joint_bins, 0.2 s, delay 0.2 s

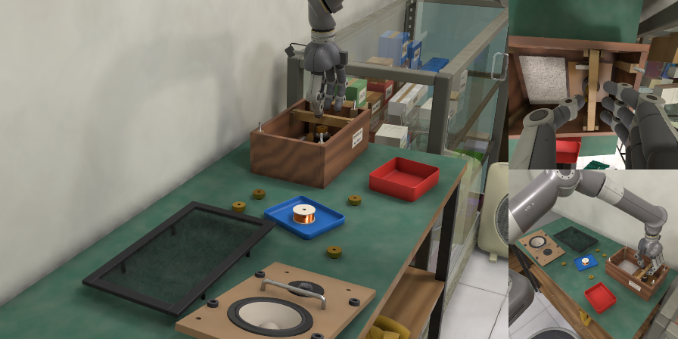R joints 12 61 -40 75 20 65 32, 601 -403 132, -2 -8 -100, -27 -96 8, 29, tips 0 -27 176, 30 25 178, 0 25 178, -30 25 178. Torso joints 843. Base. Camera 378 1218 683, 22 -88 -41, -97 -24 -1

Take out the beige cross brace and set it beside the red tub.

129 131 129 128 130 125 129 50 128 128 128 128 128 128 128 128 128 128 128 128 128 128 128 128
